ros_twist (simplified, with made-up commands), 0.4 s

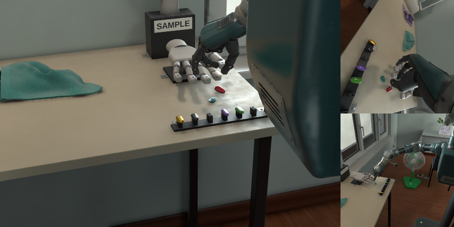R 591 22 94, 35 -5 -94, 19 98 2, 25, tips 18 28 124, 21 91 125, 5 46 118, -9 33 67, -20 34 60. Base. Camera -444 300 534, 88 -15 -46, -17 -98 -2

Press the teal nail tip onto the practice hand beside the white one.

twist: {linear: {x: -0.034, y: -0.074, z: -0.078}, angular: {x: -0.20, y: -0.69, z: -0.03}}
gripper: {position: 0.025}
thumb: {thumb_x: 0.000, thumb_y: 0.000, thumb_z: 0.000}
index: {index_x: 0.000, index_y: 0.000, index_z: 0.000}
middle: {middle_x: 0.000, middle_y: 0.000, middle_z: 0.000}
ring: {ring_x: 0.000, ring_y: 0.000, ring_z: 0.000}
little: {little_x: 0.000, little_y: 0.000, little_z: 0.000}
cmd_vel: {linear: {x: 0.000, y: 0.000}, angular: {z: 0.000}}
